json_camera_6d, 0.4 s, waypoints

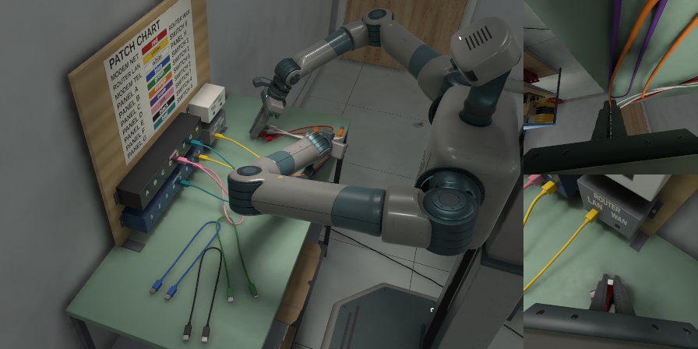R -27 -145 1698, -44 71 56, -14 -67 73, 14. L 248 -102 1630, 38 -9 92, -89 -33 33, 4. Base. Camera 1054, 2 -74 -67
{"right": {"position": [-0.027, -0.145, 1.698], "rotation": [-0.889, -0.244, -0.387, -0.137, -0.665, 0.734], "gripper": 0.014}, "left": {"position": [0.248, -0.102, 1.630], "rotation": [-0.271, 0.940, 0.206, -0.886, -0.328, 0.329], "gripper": 0.004}, "base": [0.000, 0.000, 0.000]}

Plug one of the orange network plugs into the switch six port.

{"right": {"position": [-0.047, -0.140, 1.698], "rotation": [-0.887, -0.248, -0.390, -0.137, -0.664, 0.735], "gripper": 0.024}, "left": {"position": [0.248, -0.102, 1.630], "rotation": [-0.271, 0.940, 0.207, -0.885, -0.328, 0.329], "gripper": 0.000}, "base": [0.000, 0.000, 0.000]}
